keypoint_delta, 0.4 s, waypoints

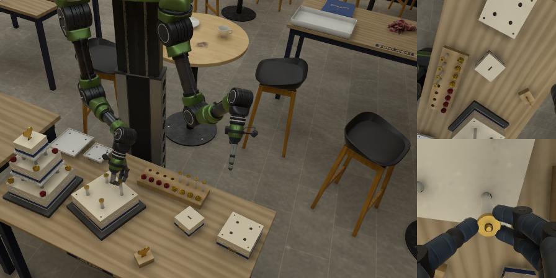R -301 1375 1242, 1 100 3, 45 -3 89, 14, tips 0 -16 144, 12 15 146, -12 15 146. L 179 1099 1170, 0 100 0, -13 0 -99, 126, tips 0 75 145, 12 -74 147, -12 -74 147. Base. Camera 2293, 5 66 75, 100 -7 0

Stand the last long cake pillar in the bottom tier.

R500540500505499513493500488t500513495i500486495m500486495 L500500500500500500500500500 B500500500
